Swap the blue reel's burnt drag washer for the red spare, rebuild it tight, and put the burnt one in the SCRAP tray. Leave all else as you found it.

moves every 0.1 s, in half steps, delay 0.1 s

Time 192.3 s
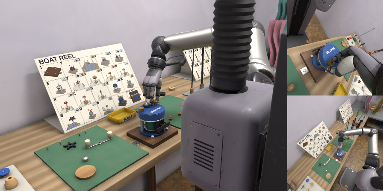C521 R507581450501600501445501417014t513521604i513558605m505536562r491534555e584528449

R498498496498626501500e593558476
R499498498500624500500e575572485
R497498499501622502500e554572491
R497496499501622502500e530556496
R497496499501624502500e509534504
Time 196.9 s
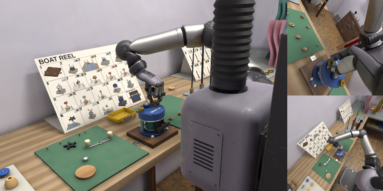C521 R507581449500600499591500459006t514526604i513551606m505538552r491536547e556526452

R499498498
hold
Rt499508498i502490497
Rt500503499i501497499
Rt500499500i500501500
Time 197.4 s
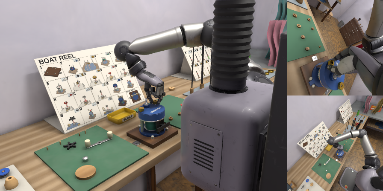C521 R507580449500600499594500465006t513526604i513551606m505538552r491536547e556525451

Rt500498500i499502500
Rt500497500i499503500
Rt500496500i500503500
Rt500497500
Rt500499500i500503500m500500502r500499503
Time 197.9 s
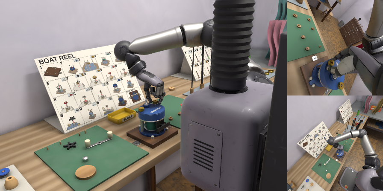C521 R507580449500600500594500465012t513522604i513555606m505538552r491536547e556525451

Rm500498506r500498505
Rm500498507r500498506
R499500498500506500500t499499500m500499504r500499505
R499500498500542500500m500500502
R499500498500584500500m500500502r500500502
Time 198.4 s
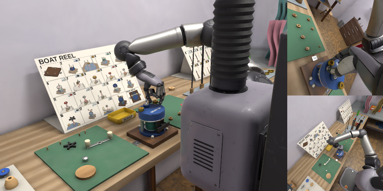C521 R507581449500600500593500463013t513521604i513558606m505536558r491534554e556525451

R499498498500614500500
R497498499500626500500m500500502
R497498499500628500500m500500502
R497498499499628498500
R499498498499628498500
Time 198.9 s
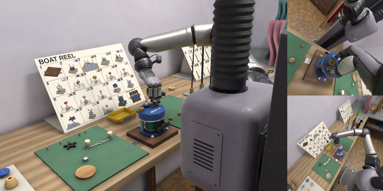C521 R507581449500600500532500405014t513521604i513558606m505536561r491534555e565526452

R499498498500628500500m500501501
R499496498500628500500
R500498500500628500500
R500498500498628501500e604530470
R499498498498628501500e598550473
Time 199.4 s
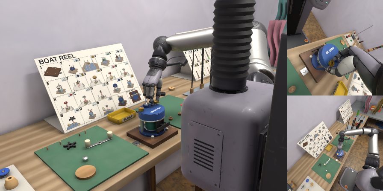C521 R507581450501600501440501420014t513521604i513558606m505536562r491534555e586528449

R496498497498624501500e584568480
R496498497500624500500e566582489
R497498499500624500500i500500499e542574494
R498498501501628502500
R501496502501630502500e502504499
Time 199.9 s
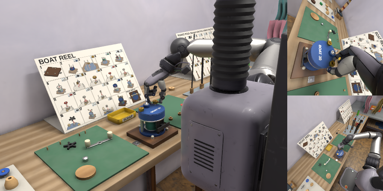C521 R507581450502600500400502501014t513521604i513557605m506537562r491534555e603542446

R500496500501630502500
R500496500501630502500
R498498501503630501500
R499498498503630501500e398386502
R499498498503626501500
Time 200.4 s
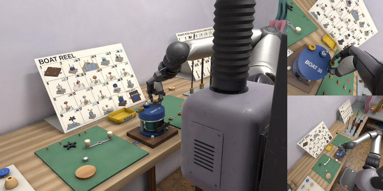C521 R508581450501600499445501583014t513521604i513557605m506537562r491534555e597533446

R499498498501590502500
R497498499503548501500
R499498498500516500500
hold
hold
